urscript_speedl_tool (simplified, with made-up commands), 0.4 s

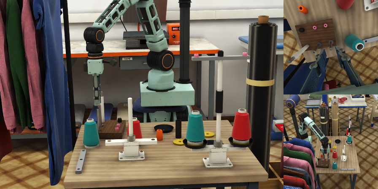R -203 482 1724, 0 100 -1, 3 -1 -100, 32. Base. Camera 656, -1 26 97, 100 2 0

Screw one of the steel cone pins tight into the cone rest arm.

speedl(in_tool([-0.002, 0.001, 0.042, 0.00, 0.00, 0.00]), a=5)
rq_move(196)
set_base([0.000, 0.000, 0.000])
